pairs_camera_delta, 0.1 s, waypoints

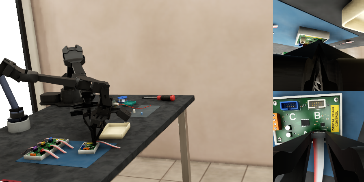R -153 181 1512, -18 95 25, 11 -23 97, 16. L -179 145 1600, 18 77 -61, 98 -11 15, 0. Camera 1376, -9 -97 -22

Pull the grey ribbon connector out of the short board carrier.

R: position x=+0 y=-2 z=+7 rotation rx=+0.2 ry=-0.4 rz=-0.4 grip=-10 | L: position x=+0 y=+0 z=+1 rotation rx=+0.3 ry=-0.1 rz=+0.1
